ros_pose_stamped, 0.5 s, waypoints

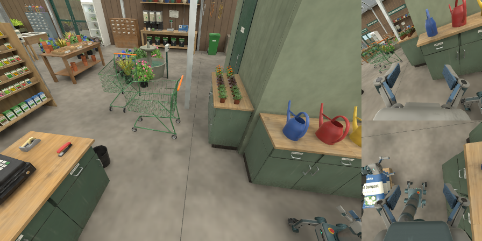R 323 -113 1280, 46 4 -89, 10 -100 1, 96. L 420 102 997, 25 -96 -7, -90 -21 -38, 96. Base. Camera 1297 810 1985, 23 -75 -62, -95 -31 3
right_pose: {position: {x: 0.3225, y: -0.1125, z: 1.2799}, orientation: {x: -0.971, y: -0.047, z: -0.235, w: 0.009}}
right_gripper: {position: 0.0956}
left_pose: {position: {x: 0.4197, y: 0.1017, z: 0.9966}, orientation: {x: 0.482, y: -0.551, z: 0.610, w: 0.304}}
left_gripper: {position: 0.0960}
base: {forward: 0.0000, left: 0.0000, turn_left: 0.000}

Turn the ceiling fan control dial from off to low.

right_pose: {position: {x: 0.3234, y: -0.1123, z: 1.2796}, orientation: {x: -0.971, y: -0.047, z: -0.235, w: 0.009}}
left_pose: {position: {x: 0.4202, y: 0.1019, z: 0.9962}, orientation: {x: 0.482, y: -0.551, z: 0.610, w: 0.304}}
base: {forward: 0.0773, left: 0.0021, turn_left: -0.017}
